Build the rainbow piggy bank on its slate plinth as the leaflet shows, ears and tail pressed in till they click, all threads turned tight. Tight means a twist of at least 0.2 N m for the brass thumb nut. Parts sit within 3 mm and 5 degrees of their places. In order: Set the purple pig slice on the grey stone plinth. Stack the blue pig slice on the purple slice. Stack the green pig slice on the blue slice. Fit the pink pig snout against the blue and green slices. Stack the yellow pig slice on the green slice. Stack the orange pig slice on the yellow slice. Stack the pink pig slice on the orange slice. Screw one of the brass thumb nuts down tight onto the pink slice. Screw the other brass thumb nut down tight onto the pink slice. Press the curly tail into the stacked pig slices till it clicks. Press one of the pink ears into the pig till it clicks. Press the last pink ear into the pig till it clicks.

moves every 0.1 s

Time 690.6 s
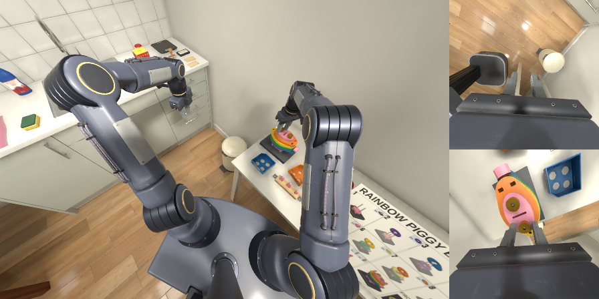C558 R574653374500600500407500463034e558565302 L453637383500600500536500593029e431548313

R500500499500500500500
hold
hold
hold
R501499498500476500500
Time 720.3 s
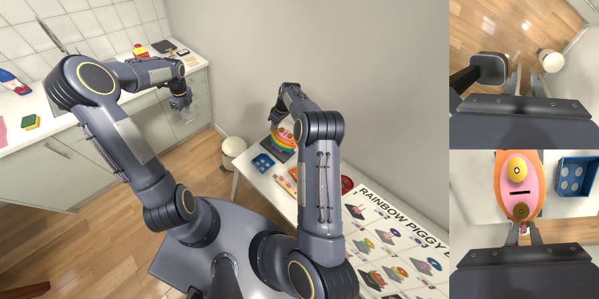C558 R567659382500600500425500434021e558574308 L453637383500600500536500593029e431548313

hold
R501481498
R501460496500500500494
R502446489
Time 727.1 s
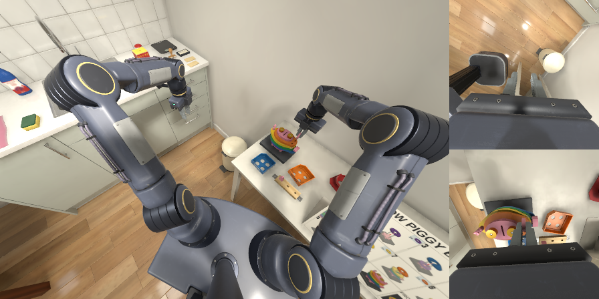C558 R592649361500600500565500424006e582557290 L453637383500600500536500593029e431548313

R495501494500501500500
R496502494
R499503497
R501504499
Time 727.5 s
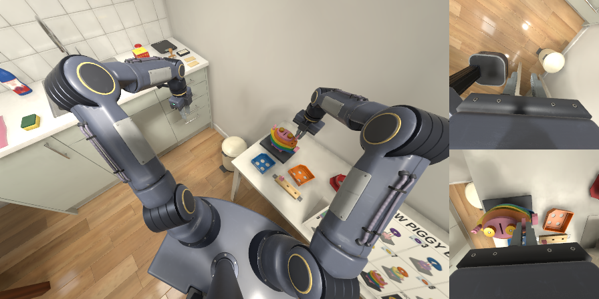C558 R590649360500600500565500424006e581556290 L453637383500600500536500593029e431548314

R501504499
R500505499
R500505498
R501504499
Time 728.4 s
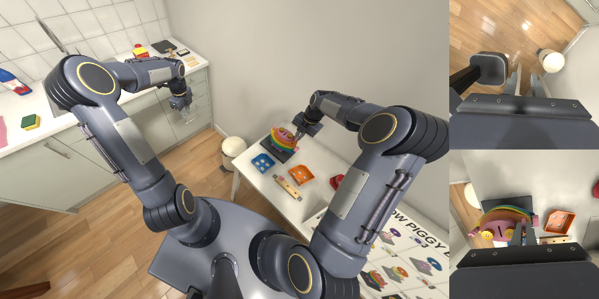C558 R590653360500600500565500424006e582557291 L453637383500600500536500593029e431548314

R501509499
R501512499
R501512499
hold
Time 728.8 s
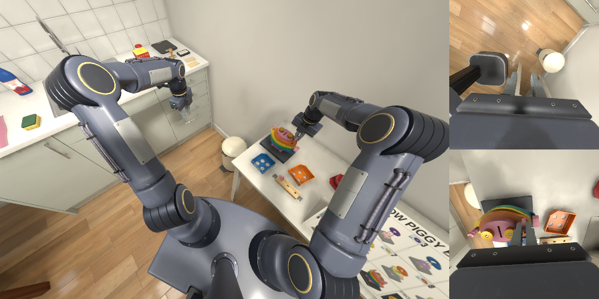C558 R591653361500600500565500424006e582558292 L453637384500600500536500593029e432549315

hold
hold
R501505498
R501499498
R501498499
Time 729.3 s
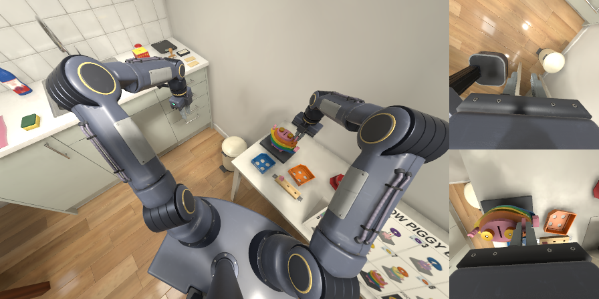C558 R590653360500600500565500424006e582557291 L453637383500600500536500593029e431549314

hold
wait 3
R501498499500500500510
R501498499500500500508
hold
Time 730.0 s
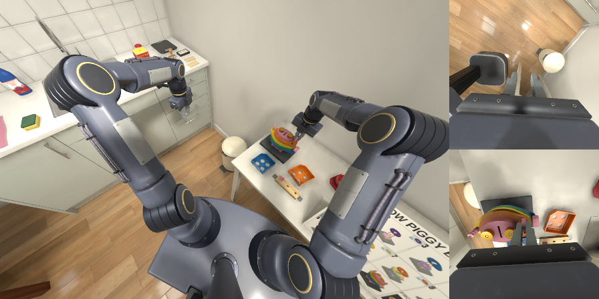C558 R590653360500600500565500424006e581557291 L453637383500600500536500593029e431548313

hold
R500498498
hold
hold
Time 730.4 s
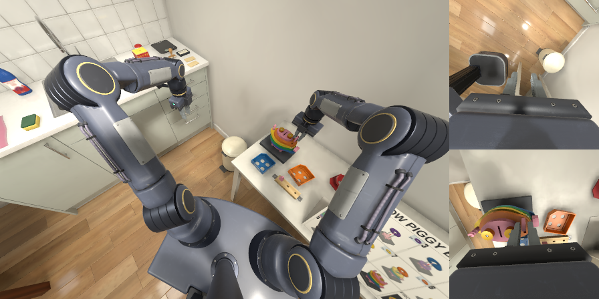C558 R590653360500600500565500424014e581557291 L453637383500600500536500593029e431548313

hold
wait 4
R499481496500498500500
R498464493501494500500e503486484
R494462485501485500500
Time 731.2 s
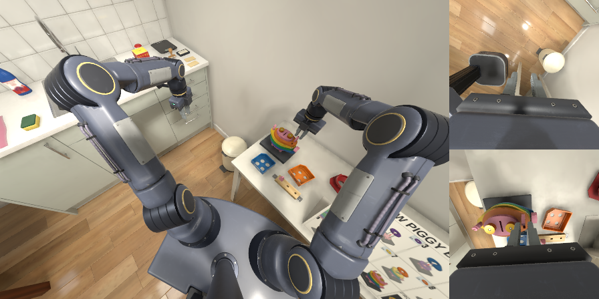C558 R590645359500600500567500426014e582554287 L453637383500600500536500593029e431548313

R490473476500476500500
R488491472499471500500
R487507470499469500500
R487520470500468500500
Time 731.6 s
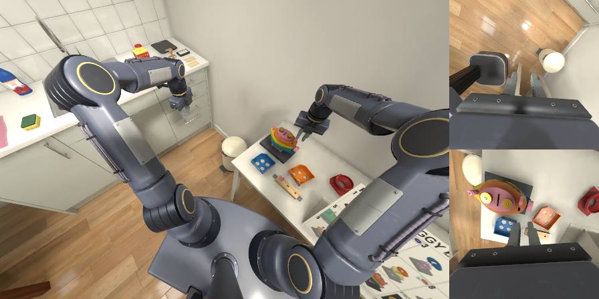C558 R586640350500600500588500452014e584547278 L453637383500600500536500593029e431548314

R487526470500468501500
R488528470500469500500
R488531469500468500500
R487530470500468500500
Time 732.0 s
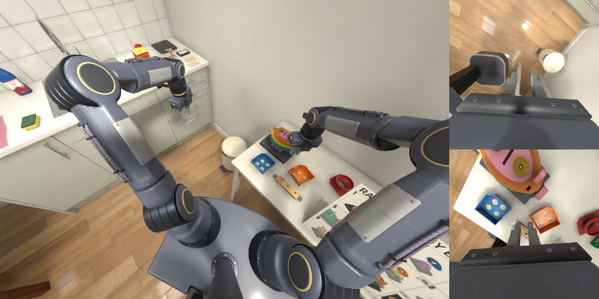C558 R580652336500600500600500503014e587546274 L453637383500600500536500593029e431549314

R487530471500469500500
R487530471500469500500
R488531470500469500500
R489527474500472500500
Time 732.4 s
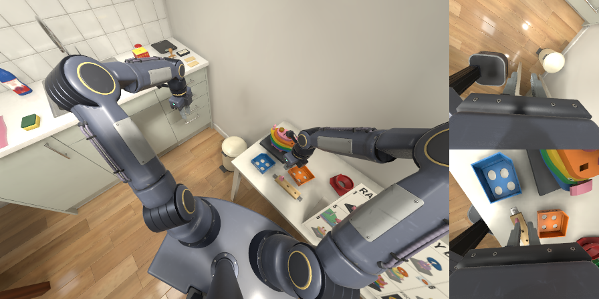C558 R575664326500600500591500542014e589548275 L453637383500600500536500593029e431549314

R490522478500477500500
R495512487500487500500
hold
R500500498
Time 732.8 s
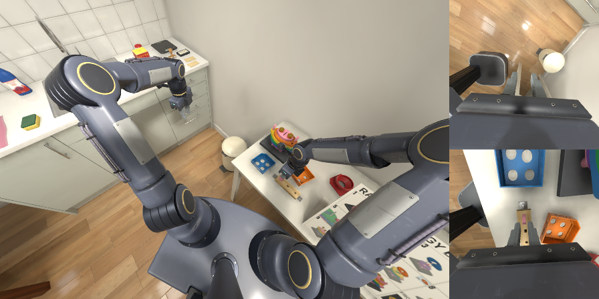C558 R572672319500600500576500565014e590549276 L453637383500600500536500593029e431549314

hold
R500501499
R501509499
R502517499
R501521499500499500500
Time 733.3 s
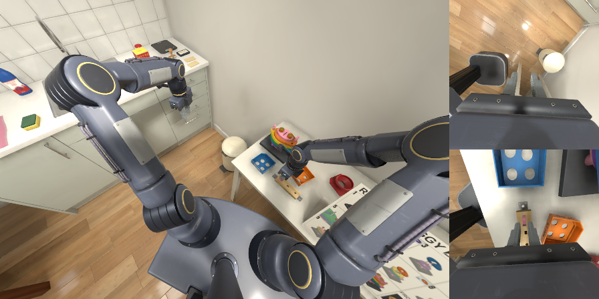C558 R572675318500600500576500565014e590551279 L453637383500600500536500593029e431549314

R501518499
R500511498
hold
hold
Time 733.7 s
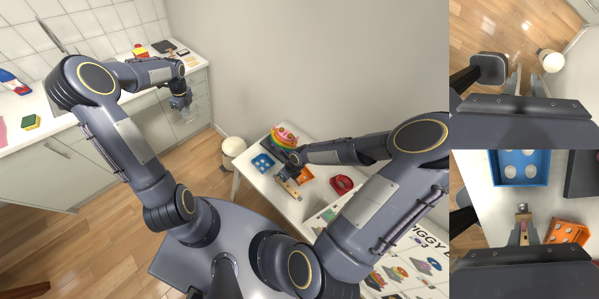C558 R572681318500600500575500566014e589554283 L453637383500600500536500593029e431548314

hold
R500499499500500500485
hold
hold
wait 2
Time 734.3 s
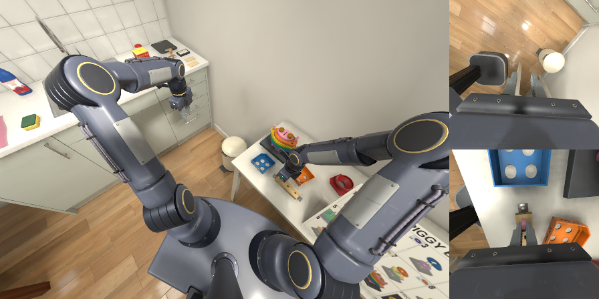C558 R572680318500600500575500566007e589554283 L453637383500600500536500593029e431548314

R501500499
hold
hold
R500482499
R500464500500501500500
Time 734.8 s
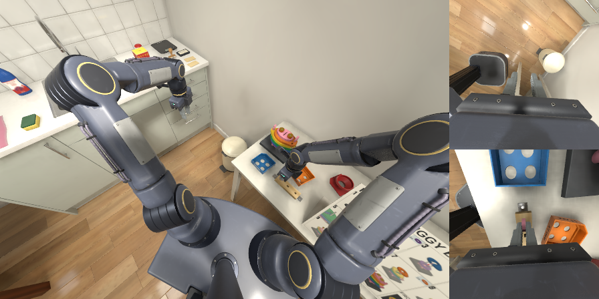C558 R572676318500600500576500565006e589552281 L453637383500600500536500593029e431549313

R501449501500503500500
R503446504500507500500
R505453512500516500500
R507465520500525501500
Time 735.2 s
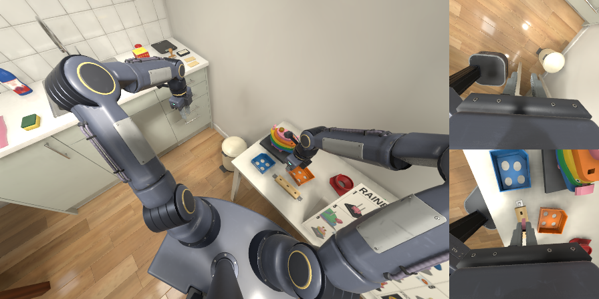C558 R574656322500600500586500552006e589544268 L453637383500600500536500593029e431549314

R509475525499530501500
R510479526500532500500
R510479526500533500500
R509480526500532500500
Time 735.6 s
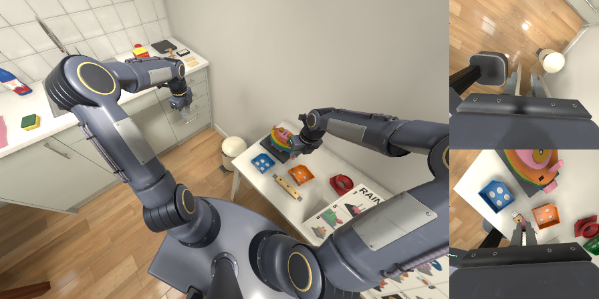C558 R577648332500600500599500514006e587543269 L453637383500600500536500593029e431549314

R510480526500532500500
R510480526500532500500
R510480526500532500500
R509480525500532500500
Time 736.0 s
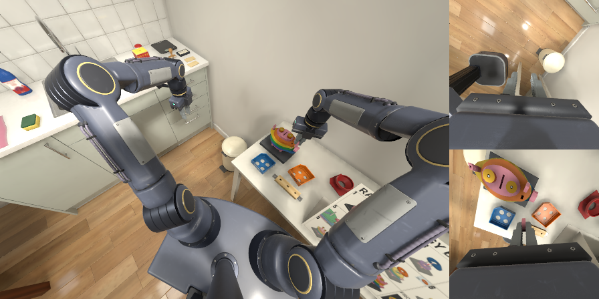C558 R582638345499600499592500462006e584545274 L453637383500600500536500593029e431548314

R509480525500532500500
R510483525501531499500
R508504521501526499500
R505526515500519500500
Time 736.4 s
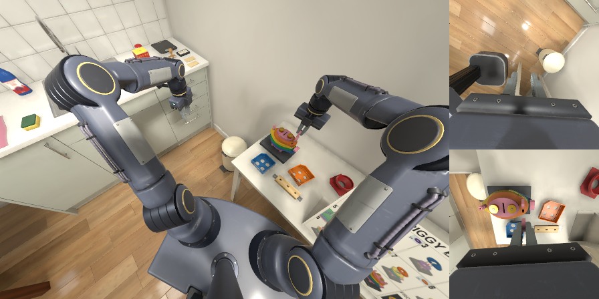C558 R585634354500600500572500430006e580548281 L453637383500600500536500593029e431548314

R504536507500510500500
R502532501
R500519498
hold
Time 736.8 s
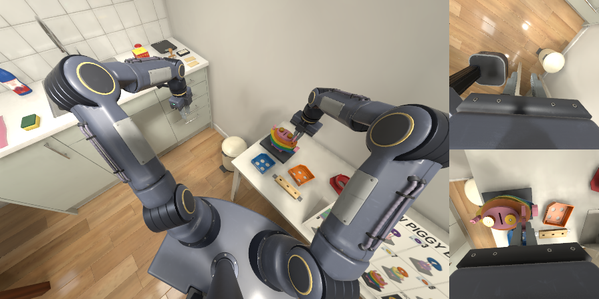C558 R585647356500600500565500424006e580552286 L453637383500600500536500593029e431548313

hold
hold
R500503497
R500506496
R500507497
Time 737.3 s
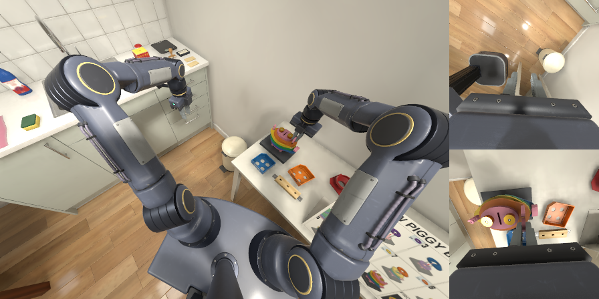C558 R585649356500600500565500424006e580553287 L453637383500600500536500593029e431548314

R500507498
R500507499
R500507499
R501504499
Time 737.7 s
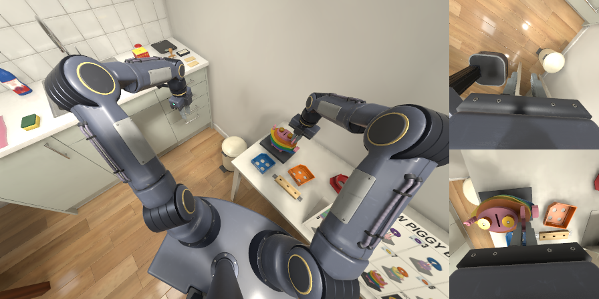C558 R585652356500600500565500424006e580554288 L453637383500600500536500593029e431548314

hold
hold
R500503498
R500507498
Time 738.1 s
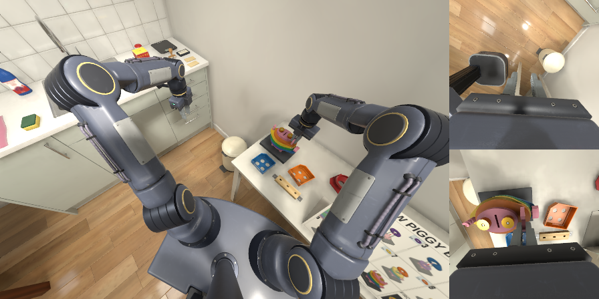C558 R585653356500600500565500424006e581554288 L453637383500600500536500593029e431548314

R500509498
R500512499
R501512498
hold
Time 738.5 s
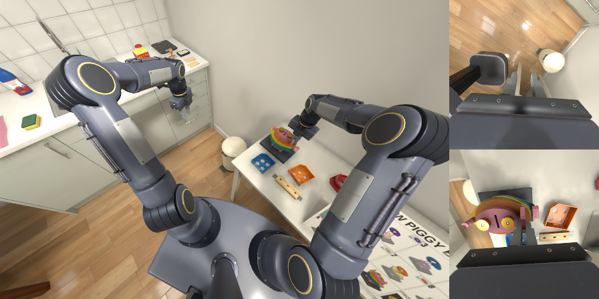C558 R586653356500600500565500424006e581554289 L453637384500600500536500593029e432549315

hold
hold
R501513498
R501514498
hold
hold
R500514498
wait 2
R500506498
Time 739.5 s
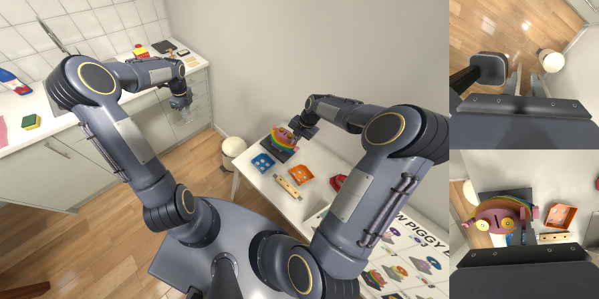C558 R586653356501600500565500424006e581554289 L453637384500600500536500593029e432549315

R501499498
R500497498
hold
hold
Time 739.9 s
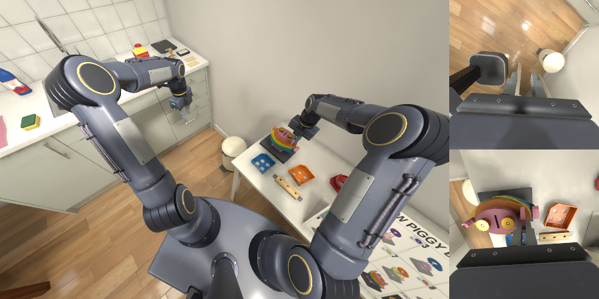C558 R585653355500600500565500424006e580554288 L453637383500600500536500593029e431548313

hold
hold
R500497498500500501510
R500497498500500501508
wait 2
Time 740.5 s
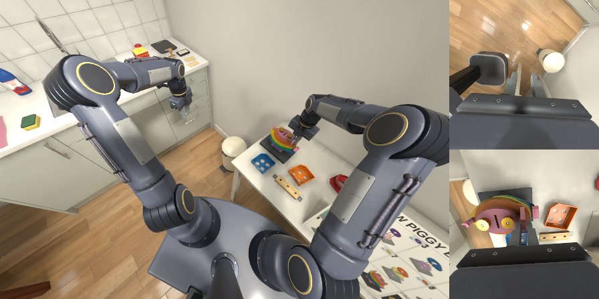C558 R585653355500600500565500424011e580554288 L453637383500600500536500593029e431548313

hold
hold
hold
hold
